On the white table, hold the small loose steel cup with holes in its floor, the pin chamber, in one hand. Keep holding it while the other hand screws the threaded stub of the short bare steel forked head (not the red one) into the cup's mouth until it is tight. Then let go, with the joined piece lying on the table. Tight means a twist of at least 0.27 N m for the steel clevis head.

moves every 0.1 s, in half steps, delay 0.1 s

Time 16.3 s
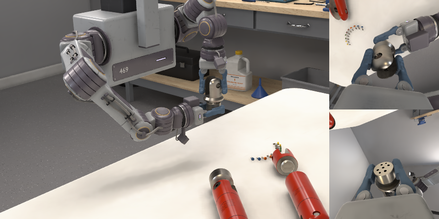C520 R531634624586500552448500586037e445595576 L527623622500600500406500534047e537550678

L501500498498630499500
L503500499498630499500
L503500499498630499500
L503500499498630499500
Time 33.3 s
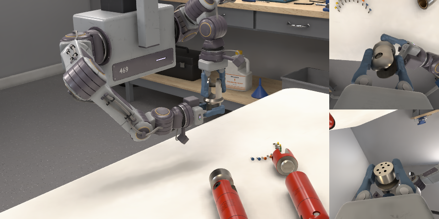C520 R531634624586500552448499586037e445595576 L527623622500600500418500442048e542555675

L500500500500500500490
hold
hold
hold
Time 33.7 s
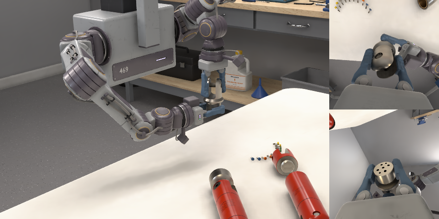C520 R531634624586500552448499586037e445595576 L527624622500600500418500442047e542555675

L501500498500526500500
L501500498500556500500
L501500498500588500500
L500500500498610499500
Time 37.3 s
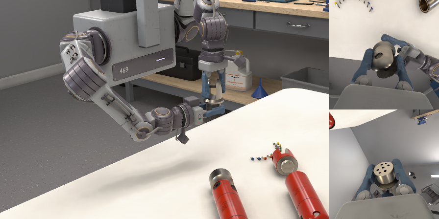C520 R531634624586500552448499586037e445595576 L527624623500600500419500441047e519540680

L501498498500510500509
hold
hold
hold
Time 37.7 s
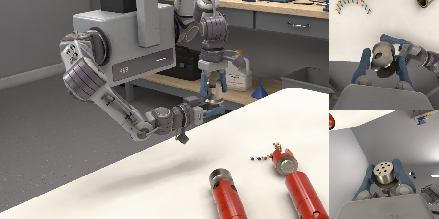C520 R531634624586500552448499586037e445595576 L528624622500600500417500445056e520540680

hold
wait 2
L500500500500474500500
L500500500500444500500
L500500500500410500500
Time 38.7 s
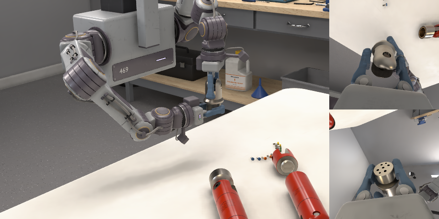C520 R531634624586500552448499586037e445595576 L528624622500600500489500401056e526542680

L500500500500368500500
L500500500500368500500
L500500500500366500500
L500500500500366500500e530520493
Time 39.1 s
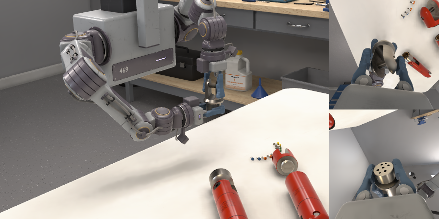C520 R531634624586500552448499586037e445595576 L527624622500600500565500424056e530544680

L500500500500368500500
L501500498500368500500
L501500498502368501500
L501500498500366500500
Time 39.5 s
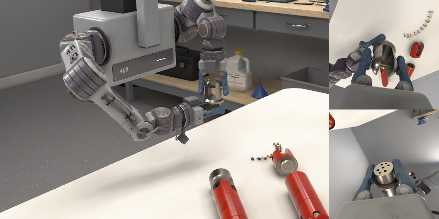C520 R531634624586500552448499586037e445595576 L527624622500600500600500495056e535547679

L500500500500366500500
L500500500500368500500
L500500500500368500500
L500500500499368502500
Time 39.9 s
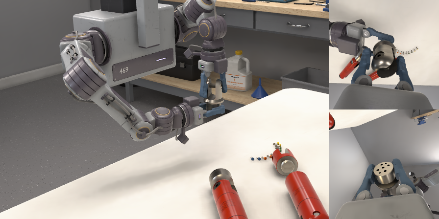C520 R531634624586500552448499586037e445595576 L527624622500600500572500570056e538551677

L501500498499366502500
L500500500500368500500
L500500500500368500500e502506497
L500500500500368500500e497498501
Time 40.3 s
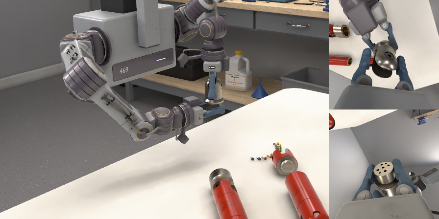C520 R531634624586500552448499586037e445595576 L527624622500600500508500600056e541553676

L500500500500366500500
L500500500500366500500e498498499
L501500498500366500500
L501500498500368500500e499498502
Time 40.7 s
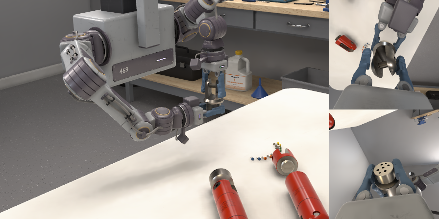C520 R531634624586500552448499586037e445595576 L527624622500600500425500566056e541554676

L501500498499368502500e498496503
L500500500500368500500
L500498500500368500500e502500501
L500500500500382500500
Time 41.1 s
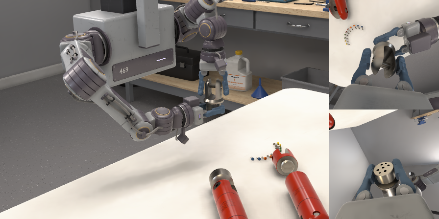C520 R531634625586500552448499586037e445595576 L527624622500600500400500502056e541554676

L501500498500400500500
L500500500500430500500
L500500500500456500500
L500500500500478500500
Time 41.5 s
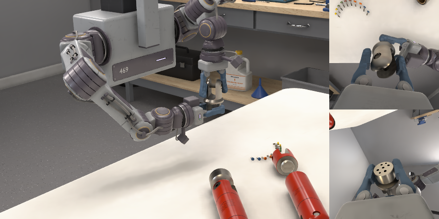C520 R531634624586500552448499586037e445595576 L527624622500600500416500445056e542555675

hold
hold
L500500500500500500460
L500500500500500500460
L501500498500500500460
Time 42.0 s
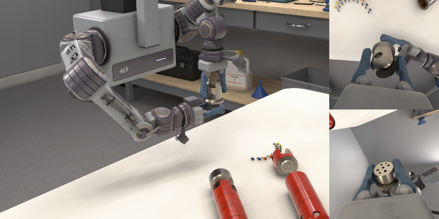C520 R531634624586500552448499586037e445595576 L527624622500600500419500442056e542555675

hold
L501500498500502500460
L500500500500502500490
L500500500500500500490
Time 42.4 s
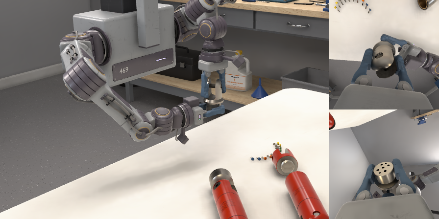C520 R531634624586500552448499586037e445595576 L527624622500600500419500442048e542555675

L500500500500500500490
hold
hold
hold
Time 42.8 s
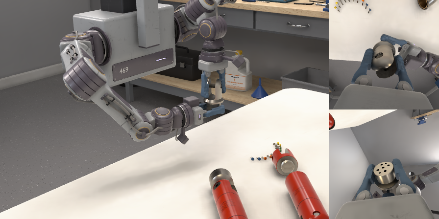C520 R531634624586500552448499586037e445595576 L527624622500600500418500442047e542555675

hold
L501500498500528500500
L501500498500558500500
L500500500500592500500
L500500500500616500500
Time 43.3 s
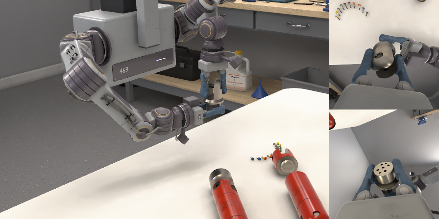C520 R531634624586500552448499586037e445595576 L527624622500600500405500468047e541554676

L500500500500630500500
L501498498498634499500
L501500498498634499500
L501500498498636499500
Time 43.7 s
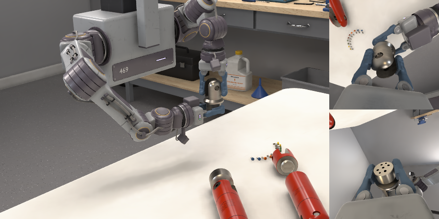C520 R531634624586500552448499586037e445595576 L527624622500600500411500547047e538550677

L501500498498636499500
L500498500498636499500
L501500498498636499500
L501500498498636499500
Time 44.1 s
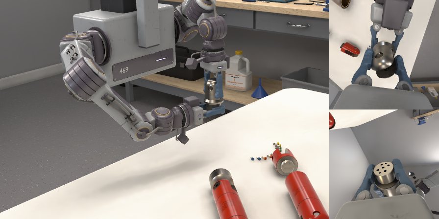C520 R531634624586500552448500586037e445595576 L527624622499600500465499594047e535547678

L501500498498636499500
L501498498498636499500
L501498498498636499500
L501500498498636499500
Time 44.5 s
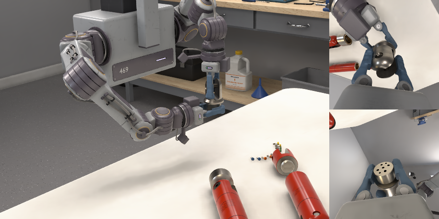C520 R531634624586500552448500586037e445595576 L527624623499600501547499589047e531544680

L501500498498636499500
L501500498498634499500
L501500498497634501500
L499500497497636501500
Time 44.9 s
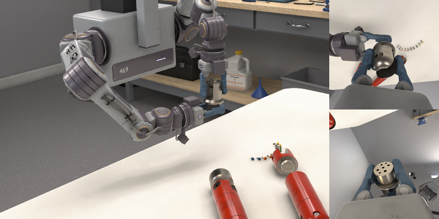C520 R531634624586500552448499586037e445594576 L527624623500600501597500525047e525542680

L499498497497636501500
L499498497500636500500e481496500
L501500498500636500500e491498499
R502498501 L501500498500636500500e500500500
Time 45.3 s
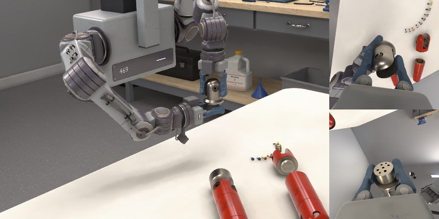C520 R530634624586500552448499586037e445594575 L527624622500600500583500445047e520541680

L501500498500636500500e502500501
L501500498500636500500e502500501
L499500497500636500500e499500502
L499500497500632500500e500500500
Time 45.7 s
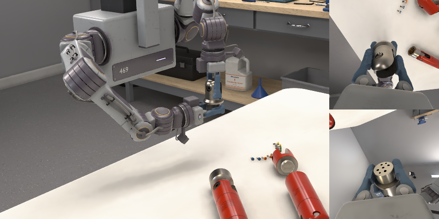C520 R531634624586500552448499586037e445595576 L528624622500600501504501400047e520541680

L501500498500624500500e502500501
L500500500500610500500
L500500500498590499500e499498502
L500500500498572499500
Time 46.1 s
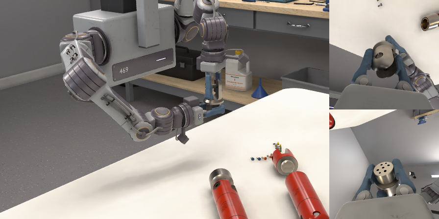C520 R531634624586500551449499586037e445595576 L528624622500600501445500417047e520541680

L500500500500554500500
L501500498500540500500
L501498498500528500500
L501498498500520500500e504500500
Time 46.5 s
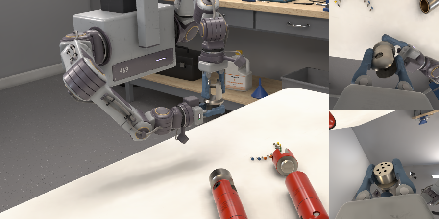C520 R531634624586500550450499586037e445595576 L528624622500600500421500438047e519541680

hold
hold
hold
L498500499
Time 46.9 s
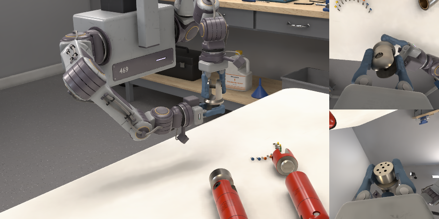C520 R531634624587500550450499587037e445595576 L527624622500600501419500441047e520541680

hold
hold
hold
R500500500500500500500
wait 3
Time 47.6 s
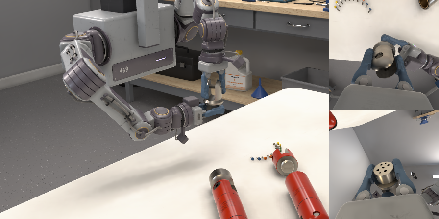C520 R530634624587500549451499587037e445595575 L527625622500600501419500442047e520541680

R500500500500500500500
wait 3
R501498498500498500530
hold
hold
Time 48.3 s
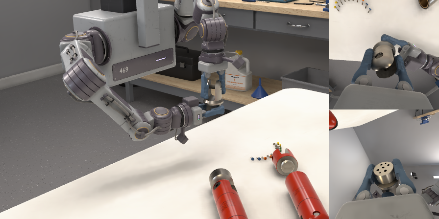C520 R530634624587500549451499587037e445595575 L527625622500600501419500442047e520541680

R500500500
R500502500500500500500
hold
hold
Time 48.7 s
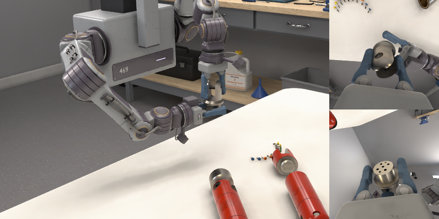C520 R530634624587500550450499587061e445595575 L527625622500600500418500443047e520541680

hold
R500496500
R502488501500496500500
R502476501500494500500
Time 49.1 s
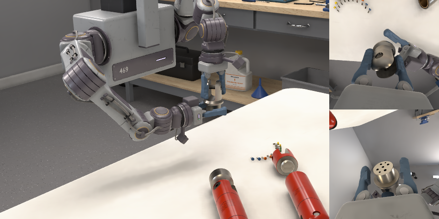C520 R530634624587500550450499587067e445595575 L527625622500600500418500442047e520541680

R502462501500494500500
R500454500498496499500
R500458500
R500468500
